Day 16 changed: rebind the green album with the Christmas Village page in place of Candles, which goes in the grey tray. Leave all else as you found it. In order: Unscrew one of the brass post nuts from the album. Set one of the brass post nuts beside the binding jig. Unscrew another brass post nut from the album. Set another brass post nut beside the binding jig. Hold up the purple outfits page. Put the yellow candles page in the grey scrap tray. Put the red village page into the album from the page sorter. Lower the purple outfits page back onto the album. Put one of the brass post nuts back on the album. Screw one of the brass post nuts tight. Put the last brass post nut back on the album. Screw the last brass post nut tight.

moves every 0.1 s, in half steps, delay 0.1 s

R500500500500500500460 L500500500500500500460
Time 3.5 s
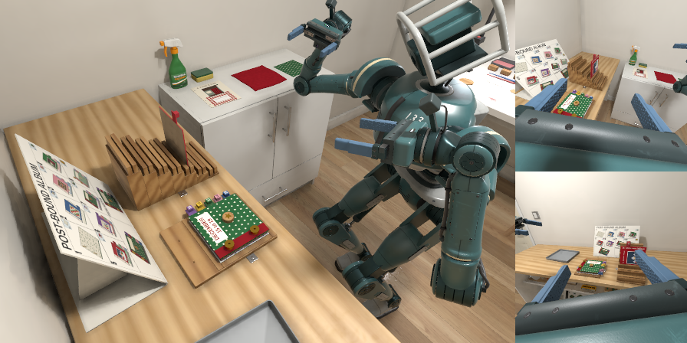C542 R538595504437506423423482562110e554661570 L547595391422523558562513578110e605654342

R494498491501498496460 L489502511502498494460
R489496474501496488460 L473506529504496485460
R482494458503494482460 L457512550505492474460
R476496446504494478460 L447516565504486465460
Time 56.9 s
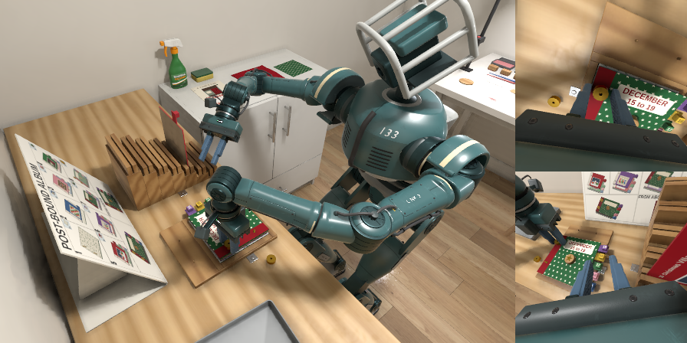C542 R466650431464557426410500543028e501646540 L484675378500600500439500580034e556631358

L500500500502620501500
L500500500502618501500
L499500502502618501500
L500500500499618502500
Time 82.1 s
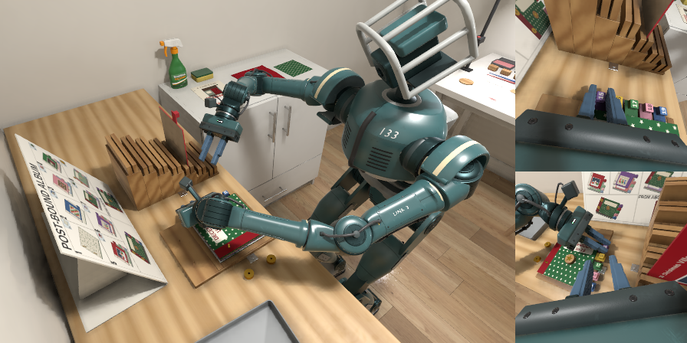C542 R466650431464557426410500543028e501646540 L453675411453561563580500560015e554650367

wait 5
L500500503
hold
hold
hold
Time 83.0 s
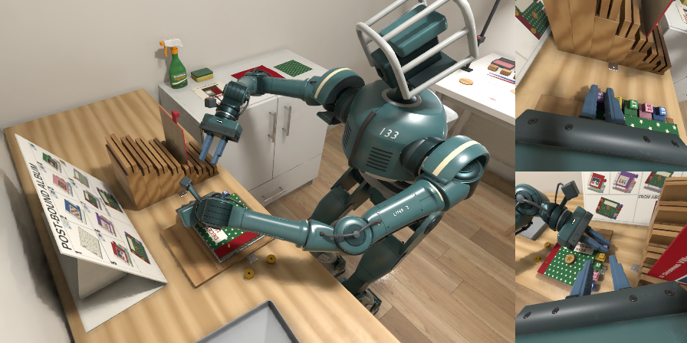C542 R466650431464557426410500543028e501646540 L454675411453561563580500560014e554650367

L500490500
L500480500
L500472500
L500472500
L500476500
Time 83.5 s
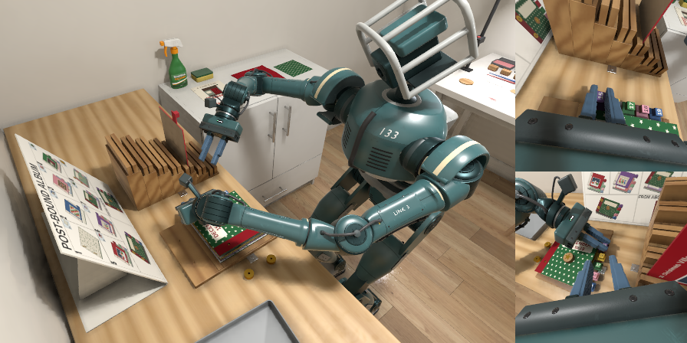C542 R466650431464557426410500543028e501646540 L453672411452561563580500560014e554649367

L500480500
L500486500
hold
hold
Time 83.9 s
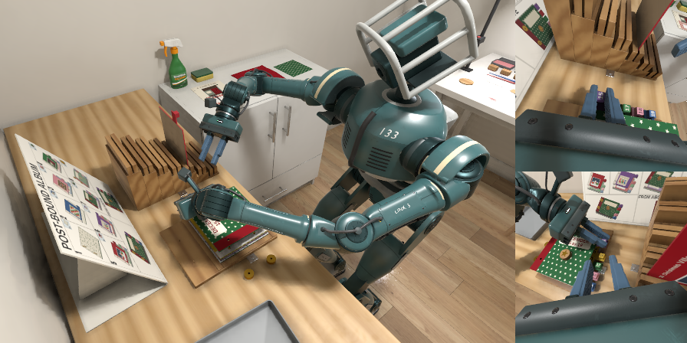C542 R466650431464557426410500543028e501646540 L453668411452561563580500560014e553646366

hold
L521496483498504499500
L543492467498508499500
L562488449500510500500
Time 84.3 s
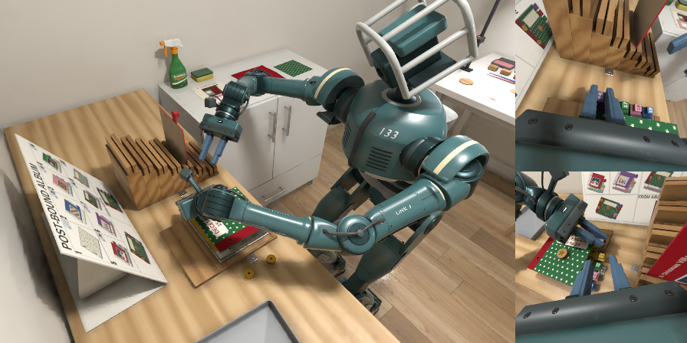C542 R466650431465557426410500543028e501646540 L456667409454562564581501559014e554647365

L570486445501512498500
L573484440501514498500
L573484440501516498500e549516449
L575484439498516499500
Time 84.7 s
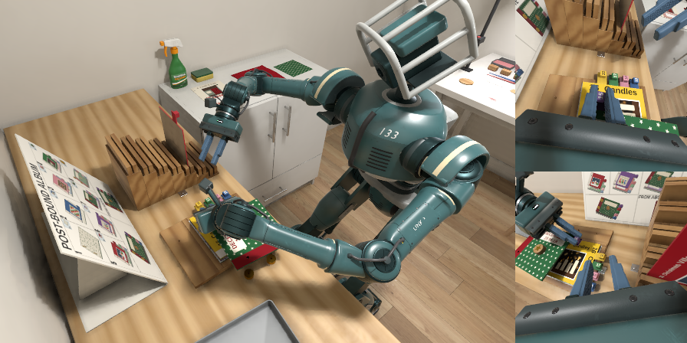C542 R466650431465557426410500543028e501646540 L471664397459561568586500551014e564650351

R500502497501502498500 L576486440498514499500
R499512489502510497500 L575486442500514500500
R497524478504522498500 L576486440501514498500
R494536468505532496500 L575486442501516498500
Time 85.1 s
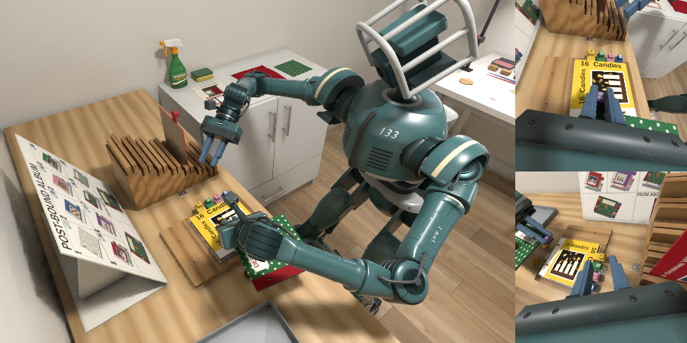C542 R466652429462558428412500547028e501647538 L487661385466561572591500543014e575652341

R493542460505540496500 L576484440500516500500
R492542458505544496500 L573484440498514499500
R493540460505544496500 L572484442500514497500
R496532469505534496500 L559488452501512498500
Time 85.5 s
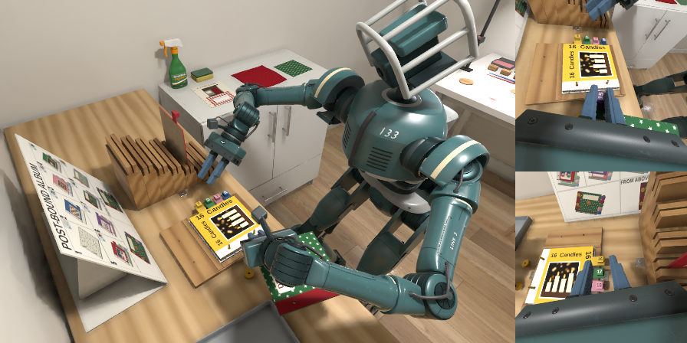C542 R464661421445562444429501571028e495652524 L503658372474561574594500533014e586652333

R498524476504524498500 L544492466500508500500
R499512489503514500500 L525496481
R500506497
hold
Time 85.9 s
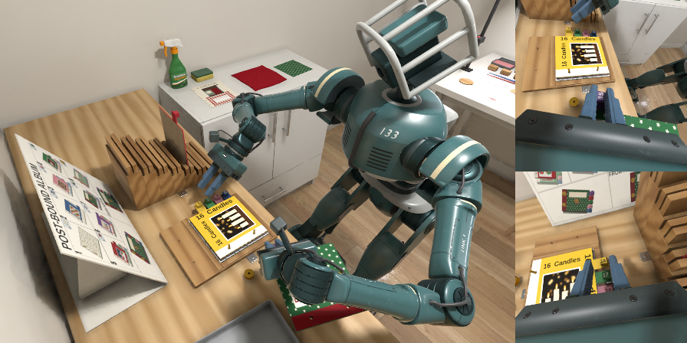C542 R464665417438564455441500581028e492655512 L511657366477561576596500529014e593652330

hold
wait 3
R502500501 L500498500
hold
hold
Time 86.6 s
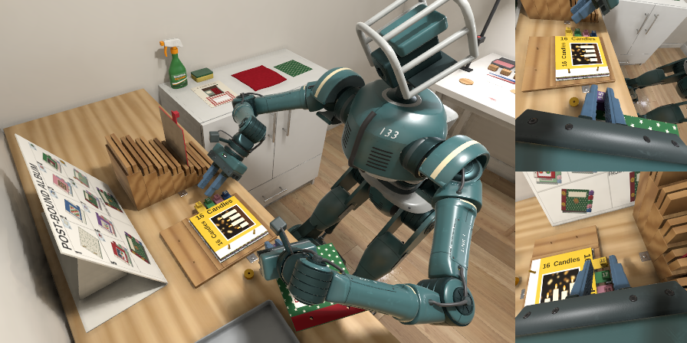C542 R464665417438564455441500581028e492655512 L510657366477561576596500529014e593652330

hold
R489512494
R480524487
R479532481
R481530483
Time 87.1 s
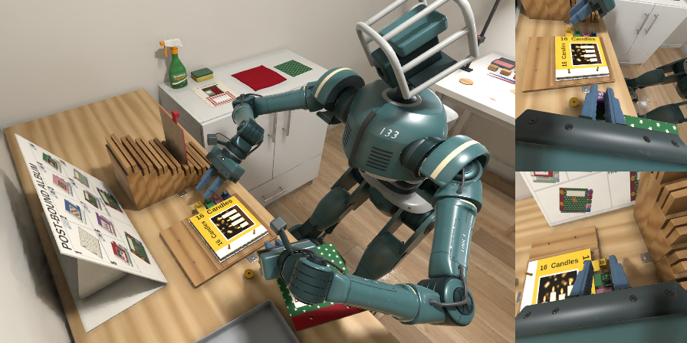C542 R462668416438565455441500581028e493657511 L510657366477561576596500529014e593652330

R486526489
R492522494498500499500e500502503
R495518496 L500500500
R497514498
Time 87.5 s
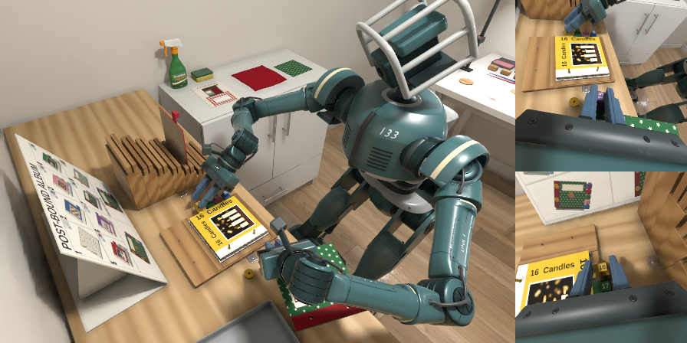C542 R459674413438565455441500581028e493658510 L510657366477561576596500529014e592652330

R498510499
hold
hold
R500500500500500500472
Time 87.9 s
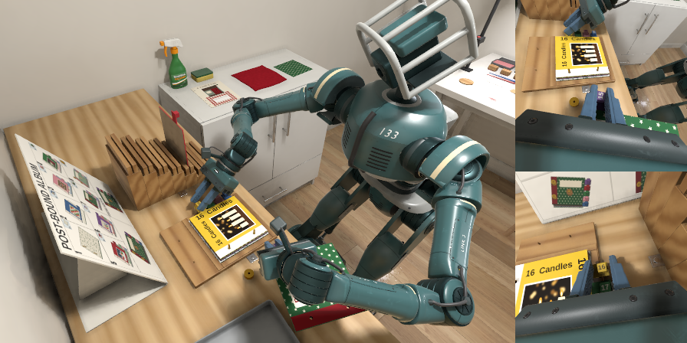C542 R458676413438565455441500581028e493659510 L510657366477561576596500529014e592652330

hold
hold
hold
hold
